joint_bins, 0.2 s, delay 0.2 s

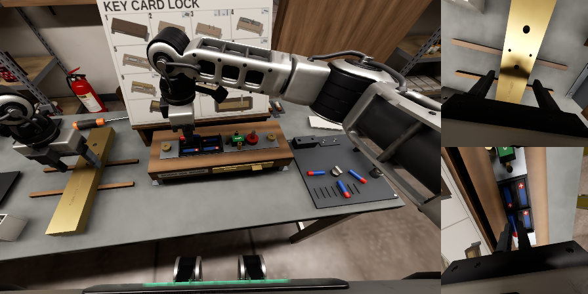R joints 79 0 -81 81 -102 97 -17, 417 75 123, 0 0 -100, -99 -11 0, 13. L joints 83 79 -100 110 -97 75 38, 369 380 57, 0 0 -100, 10 -99 0, 80. Torso joints 390. Base. Head -1 53. Camera 114 -2 467, 60 -1 -80, -2 -100 0

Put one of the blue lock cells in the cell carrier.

127 128 127 128 127 126 128 0 128 128 128 128 128 128 128 186 128 128 128 128 128 128
